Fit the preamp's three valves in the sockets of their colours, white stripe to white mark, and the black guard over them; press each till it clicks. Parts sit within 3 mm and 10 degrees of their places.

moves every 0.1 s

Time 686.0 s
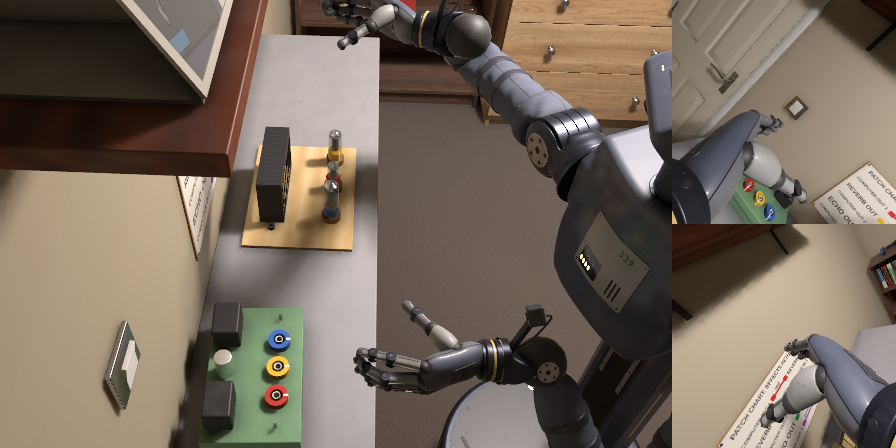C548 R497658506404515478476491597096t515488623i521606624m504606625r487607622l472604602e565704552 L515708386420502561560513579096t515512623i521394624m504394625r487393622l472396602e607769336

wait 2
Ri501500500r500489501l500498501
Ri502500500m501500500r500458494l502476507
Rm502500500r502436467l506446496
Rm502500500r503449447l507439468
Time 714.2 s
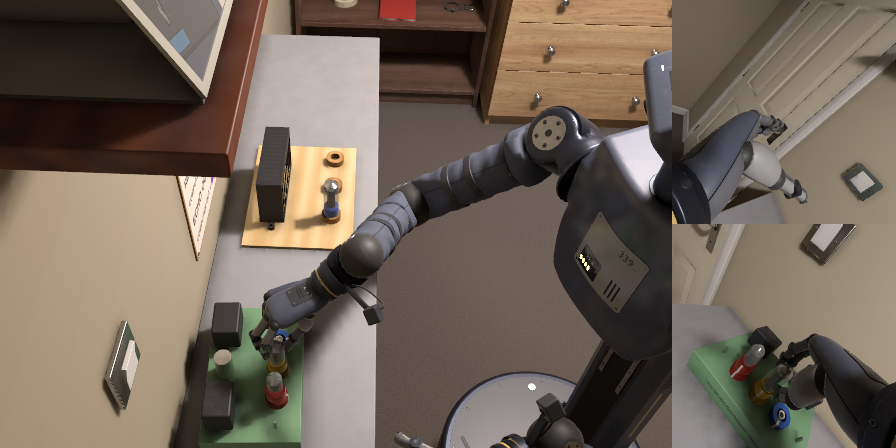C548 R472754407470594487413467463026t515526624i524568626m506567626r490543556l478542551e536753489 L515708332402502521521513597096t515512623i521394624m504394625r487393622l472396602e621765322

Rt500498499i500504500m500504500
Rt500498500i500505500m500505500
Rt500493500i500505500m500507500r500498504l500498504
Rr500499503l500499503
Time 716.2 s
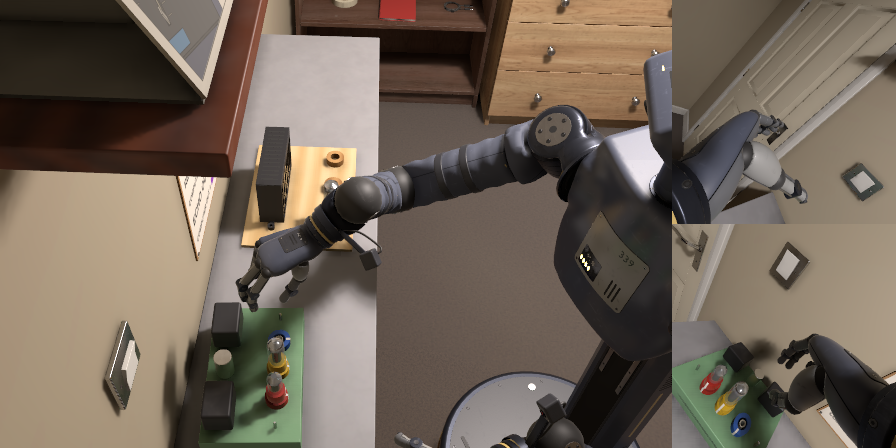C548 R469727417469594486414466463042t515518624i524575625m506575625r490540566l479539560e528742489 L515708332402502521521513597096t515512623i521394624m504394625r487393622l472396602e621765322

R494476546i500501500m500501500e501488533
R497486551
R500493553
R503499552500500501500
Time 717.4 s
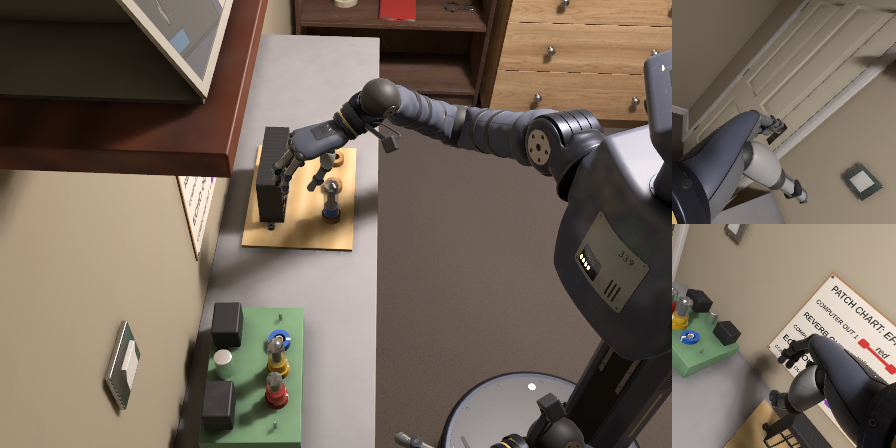C548 R481730482465593485414462465043t515518624i524576625m506576625r490540566l479539560e564743537 L515708332402502521521513597096t515512623i521394624m504394625r487393622l472396602e621765322

R522519545
R523520543500501500500
R523521540
R522521535
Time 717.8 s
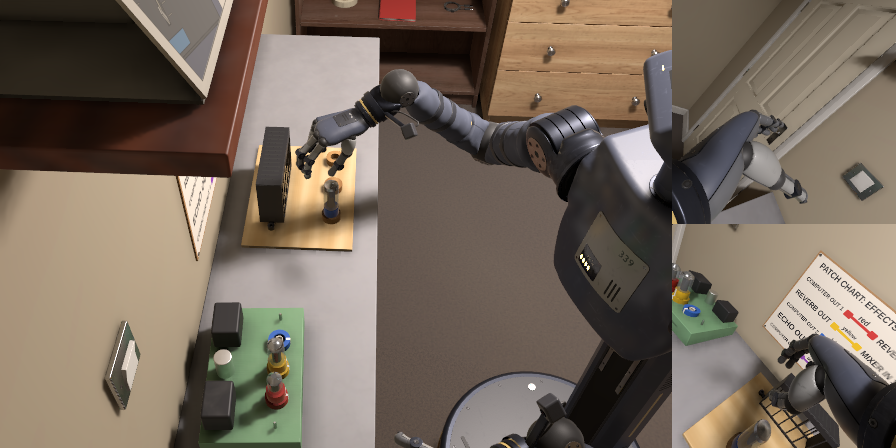C548 R491738500464592485414461465043t515518624i524576625m506576625r490540566l479539560e583754536 L515708332402502521521513597096t515512623i521394624m504394625r487393622l472396602e621765322

R520521530
R516521523
R512519516500501500500
R507513509
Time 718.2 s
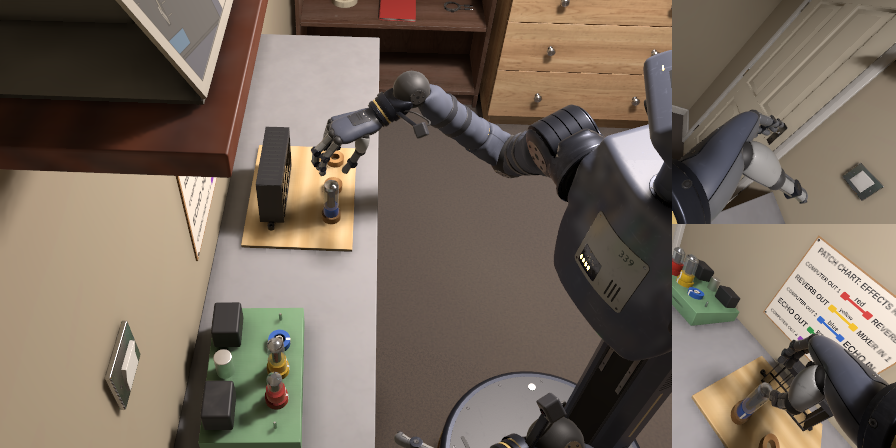C548 R498746509464592486414461466043t515518624i524576625m506576625r490540566l479539560e596760531 L515708332402502521521513597096t515512623i521394624m504394625r487393622l472396602e621765322

R503507504
R501504501
hold
R500501500
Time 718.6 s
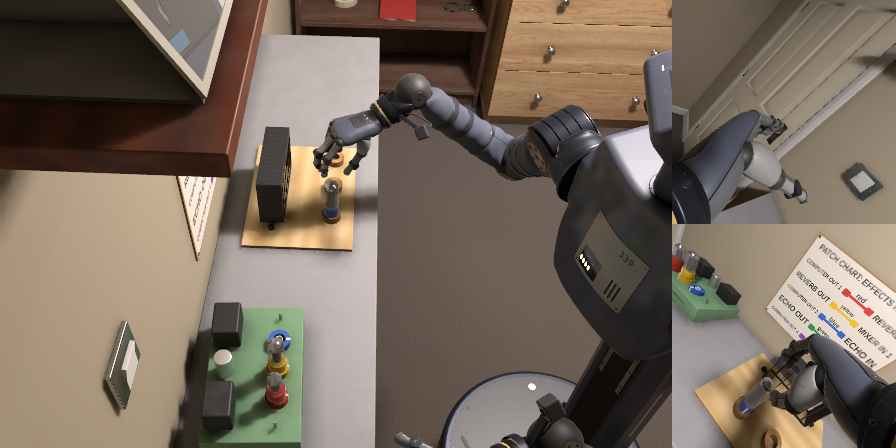C548 R498748509464592486414462466043t515518624i524576625m506576625r490540566l479539560e598761530 L515708332402502521521513597096t515512623i521394624m504394625r487393622l472396602e621765322

hold
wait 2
R499505500
R498511500
R497519499501499500500
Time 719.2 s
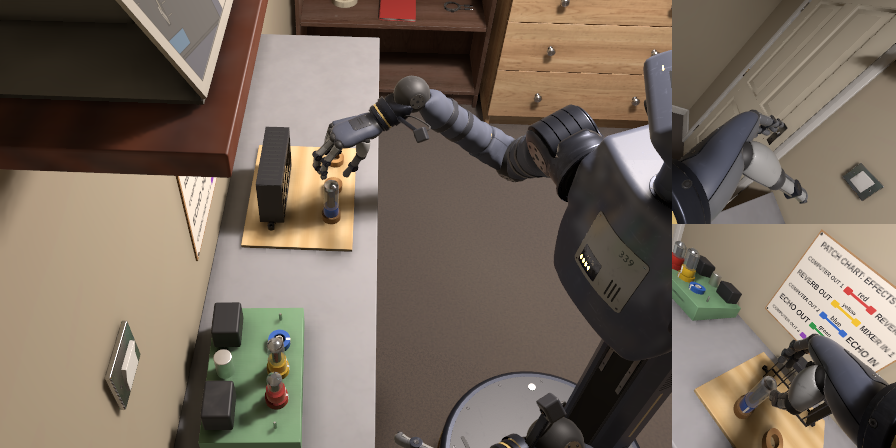C548 R498750509464592486414462466043t515518624i524576625m506576625r490540566l479539560e598762529 L515708332402502521521513597096t515512623i521394624m504394625r487393622l472396602e621765322

R496525499t500504500i500496500m500496500
R497524500t500510500i500495500m500490500
R499520500t500506500i500495500m500493500
R500514500i500495500m500495500
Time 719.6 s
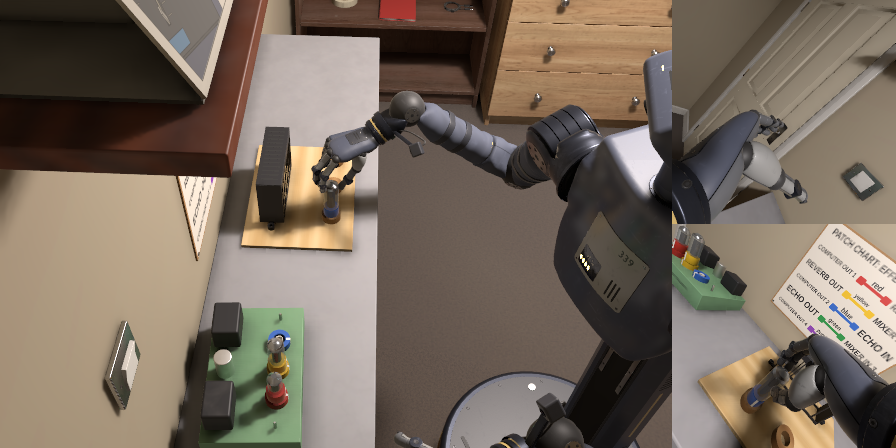C548 R496760509464592486414462465031t515524624i524571625m506569625r490540566l479539560e601764526 L515708332402502521521513597096t515512623i521394624m504394625r487393622l472396602e621765322

R500509500t500498500i500498500m501500500
Rt501507499i499497499m500497499r500500499l500500499
Rt502516496i499494498m500493497r500500497l500500497
Rt502522494i499491498m499490497
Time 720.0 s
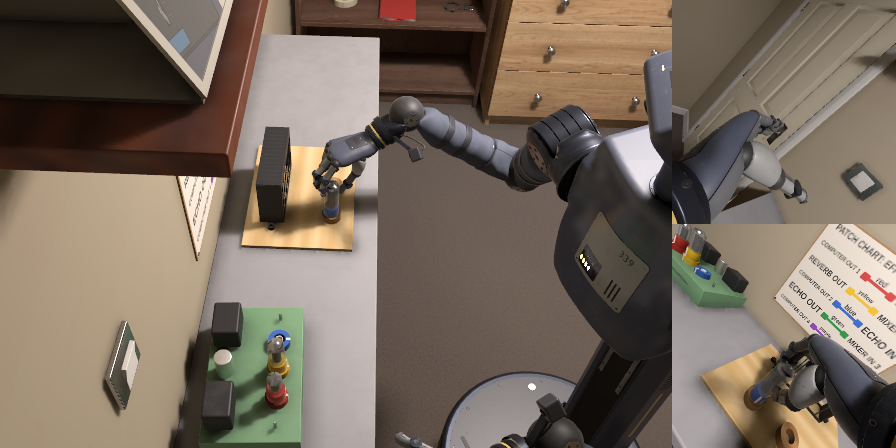C548 R496762509464592486414462465029t515525624i524570625m506568625r490540565l479539558e602765525 L515708332402502521521513597096t515512623i521394624m504394625r487393622l472396602e621765322

Rt502517496i499492499m500492498r500500497
R500497500m500492498r500500497l501501498
R500494499i499491498l501501498
R499487498r500500497l501501498
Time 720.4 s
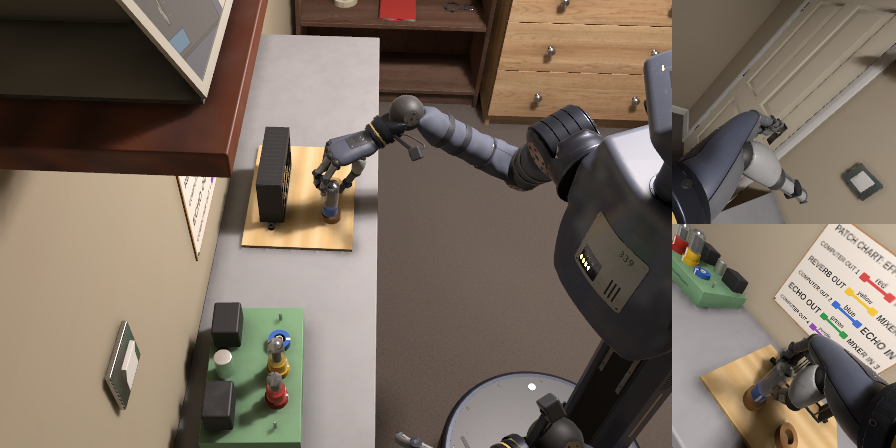C548 R496761509465592486414462465027t515526624i524569626m506567625r490540561l479540555e602765526 L515708332402502521521513597096t515512623i521394624m504394625r487393622l472396602e621765322

R497480496r500501497l500500498
R490476489500501499500
R483476480500502499500t501517495i498493498r500501497l500500498
R478477471500503499500
